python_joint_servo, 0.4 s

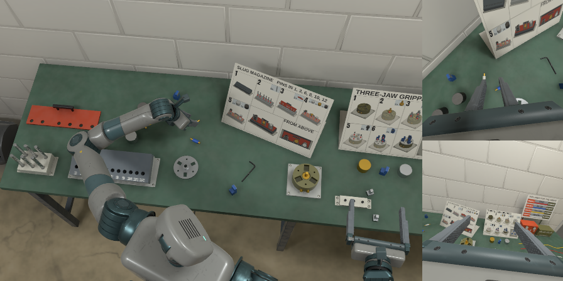R joints 11 65 58 141 -89 88 23, 428 -439 535, 92 25 -30, 28 -96 3, 128. L joints 41 53 -37 121 -121 88 27, 600 301 154, 41 -17 -90, -38 -93 0, 36. Torso joints 827. Base. Camera -92 -252 1846, 35 23 -91, 46 -89 -5
right.servo_j([0.186, 1.138, 1.005, 2.465, -1.553, 1.540, 0.401])
right.gripper.move(0.128)
left.servo_j([0.714, 0.929, -0.648, 2.109, -2.120, 1.536, 0.464])
left.gripper.move(0.036)
torso.move(0.827)
base.move(0.000, 0.000, 0.000)

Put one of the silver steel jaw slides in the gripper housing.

right.servo_j([0.186, 1.139, 1.004, 2.465, -1.555, 1.540, 0.402])
left.servo_j([0.477, 1.224, -0.517, 2.183, -2.044, 1.339, 0.500])
